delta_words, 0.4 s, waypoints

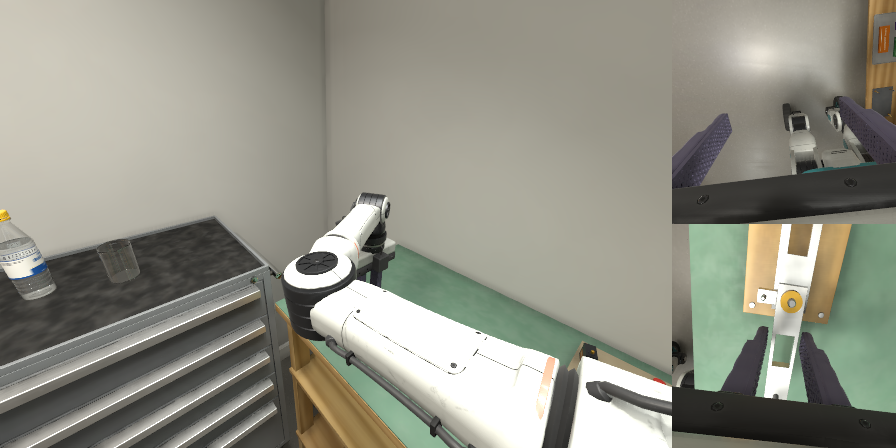R 77 480 553, 0 100 0, 78 0 63, 38. L -343 239 64, 0 100 0, 77 0 64, 128. Base. Head -40 25. Camera 558, 0 42 91, 100 0 0

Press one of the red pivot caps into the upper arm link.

R right 26 up 46 near 14 tipaway 0 L right 0 B500500500
